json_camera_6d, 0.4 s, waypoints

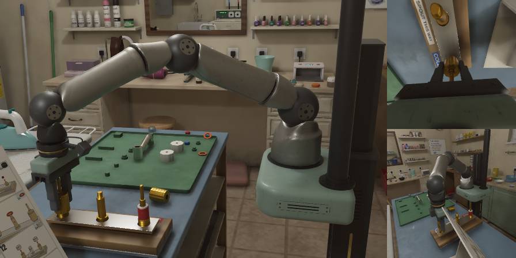R -309 168 954, 3 95 32, -34 31 -89, 36. Base. Camera 538, -3 -95 -32
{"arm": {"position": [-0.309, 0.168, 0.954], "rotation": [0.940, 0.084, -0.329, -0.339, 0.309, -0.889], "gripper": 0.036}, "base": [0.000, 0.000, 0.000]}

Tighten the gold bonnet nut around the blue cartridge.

{"arm": {"position": [-0.309, 0.169, 0.955], "rotation": [0.350, 0.288, -0.891, -0.936, 0.137, -0.324], "gripper": 0.026}, "base": [0.000, 0.000, 0.000]}
